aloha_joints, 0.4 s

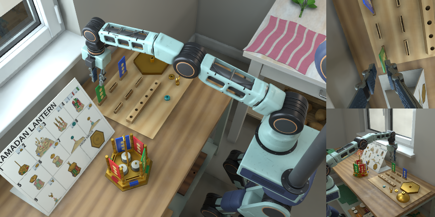R joints -7 69 0 27 0 78 -84, 759 82 163, 12 1 -99, -99 -1 -12, 24. Torso joints 344. Base. Camera 70 757 1242, 29 -51 -81, -87 -50 1
[-0.115, 1.197, 0.001, 0.463, -0.008, 1.361, -1.463, 0.17, 0.344, 0.000, 0.000, 0.000]

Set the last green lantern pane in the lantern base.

[-0.113, 1.219, 0.004, 0.518, -0.011, 1.284, -1.472, 0.17, 0.344, 0.000, 0.000, 0.000]
